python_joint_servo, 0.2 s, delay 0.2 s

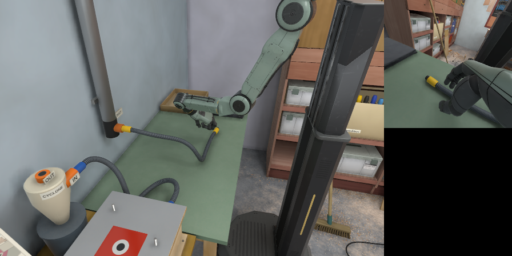R joints 18 17 68 -32 -112 162, 433 -267 94, 4 -38 -92, -100 -5 -2, 47, tips 19 23 148, 31 89 150, 8 89 149, -13 48 79. Torso joints 831. Base. Camera 236 980 838, 19 -84 -52, -98 -21 -1
arm.servo_j([0.321, 0.296, 1.190, -0.563, -1.948, 2.822])
arm.gripper.move(0.047)
arm.move_thumb(0.019, 0.023, 0.148)
arm.move_index(0.031, 0.089, 0.150)
arm.move_middle(0.008, 0.089, 0.149)
arm.move_ring(-0.013, 0.048, 0.079)
torso.move(0.831)
base.move(0.000, 0.000, 0.000)

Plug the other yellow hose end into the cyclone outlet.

arm.servo_j([0.456, 0.331, 1.074, -0.522, -1.934, 2.911])
